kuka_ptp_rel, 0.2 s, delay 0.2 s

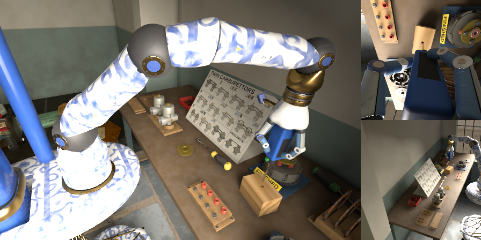R joints 50 41 31 61 -18 84 8, 522 -307 1067, -2 4 -100, 85 -52 -4, 36, tips 0 -22 143, 31 3 145, -19 16 144. Torso joints 536. Base. Camera 83 -530 1410, 44 73 -52, 86 -50 2

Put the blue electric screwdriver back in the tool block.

PTP_REL {A1 0.02, A2 0.65, A3 -0.63, A4 3.14, A5 -0.40, A6 -3.73, A7 0.31}
GRIP(20.3)
